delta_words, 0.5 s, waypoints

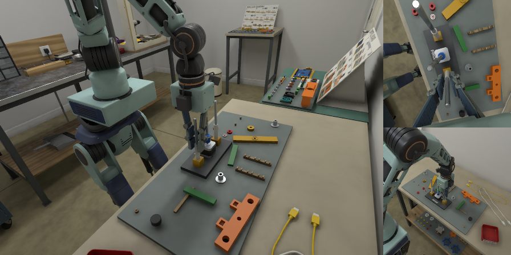R -13 369 496, 0 100 0, 85 0 -53, 20. Base. Camera 475, -4 53 84, 100 7 0

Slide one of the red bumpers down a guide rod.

R up 19 away 1 tipaway 0 open 1 B500500500
